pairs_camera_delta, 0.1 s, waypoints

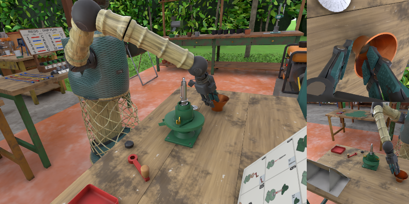R 297 -7 889, 47 64 61, 67 -71 23, 30. Base. Camera 453, -8 -91 -41

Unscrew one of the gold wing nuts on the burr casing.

position x=+0 y=+0 z=+0 rotation rx=+0.0 ry=+0.1 rz=-0.2 | base forward=+0 left=+0 turn_left=+0.0
